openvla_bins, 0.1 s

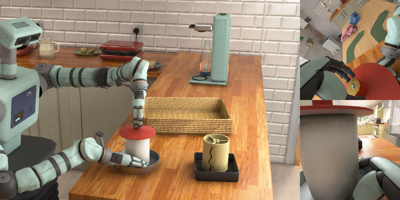R -62 238 1537, 42 39 82, 87 9 -48, 81, tips 19 -19 98, 18 97 99, 7 99 100. L -46 81 1502, 0 95 33, -12 -32 94, 40, tips 14 -13 104, 20 -65 105, 5 -66 105. Base. Camera 743, 1 -94 -33

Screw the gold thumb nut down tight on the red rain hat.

128 128 128 128 128 128 255 128 128 128 128 128 128 128 128 128 128 128 128 128 128 128 127 128 128 128 128 128 128 128 128 128 128 128 128
